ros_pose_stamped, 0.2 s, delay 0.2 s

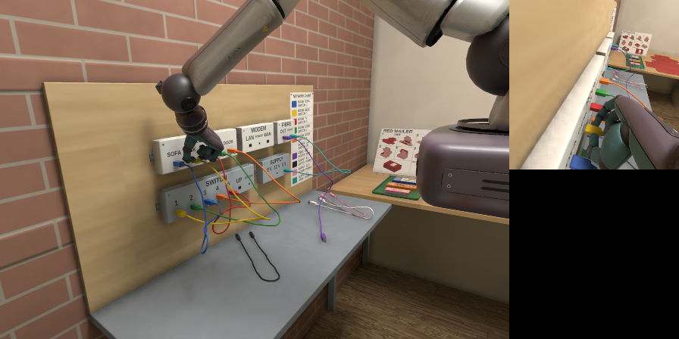R 680 70 1116, 51 1 -86, -5 -100 -4, 3, tips 16 34 106, 18 59 110, 6 45 63, -10 43 56, -22 42 51. Base. Camera 80 568 1278, 61 -76 -24, -79 -62 -4
pose: {position: {x: 0.6804, y: 0.0699, z: 1.1164}, orientation: {x: -0.964, y: 0.029, z: -0.263, w: 0.011}}
gripper: {position: 0.0035}
thumb: {thumb_x: 0.0156, thumb_y: 0.0337, thumb_z: 0.1063}
index: {index_x: 0.0179, index_y: 0.0595, index_z: 0.1098}
middle: {middle_x: 0.0063, middle_y: 0.0448, middle_z: 0.0630}
ring: {ring_x: -0.0101, ring_y: 0.0432, ring_z: 0.0560}
little: {little_x: -0.0219, little_y: 0.0420, little_z: 0.0510}
base: {forward: 0.0000, left: 0.0000, turn_left: 0.000}

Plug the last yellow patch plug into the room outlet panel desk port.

pose: {position: {x: 0.6751, y: 0.0693, z: 1.1154}, orientation: {x: -0.961, y: 0.018, z: -0.275, w: 0.006}}
gripper: {position: 0.0184}
thumb: {thumb_x: 0.0170, thumb_y: 0.0224, thumb_z: 0.1063}
index: {index_x: 0.0172, index_y: 0.0697, index_z: 0.1083}
middle: {middle_x: 0.0063, middle_y: 0.0431, middle_z: 0.0703}
ring: {ring_x: -0.0100, ring_y: 0.0404, ring_z: 0.0617}
little: {little_x: -0.0214, little_y: 0.0404, little_z: 0.0548}
base: {forward: 0.0001, left: 0.0000, turn_left: 0.000}
